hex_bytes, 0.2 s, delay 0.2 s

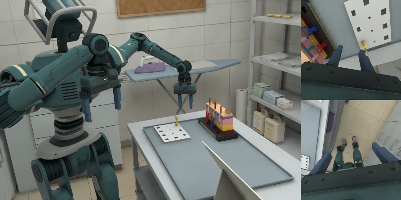R -167 344 898, 0 100 0, -65 0 -76, 110. L 148 584 1532, 1 100 0, -94 1 34, 45. Base. Camera 1573, -2 33 94, 100 6 0

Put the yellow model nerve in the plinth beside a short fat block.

8008008008008008000008268DC86380B806BC7983800800800
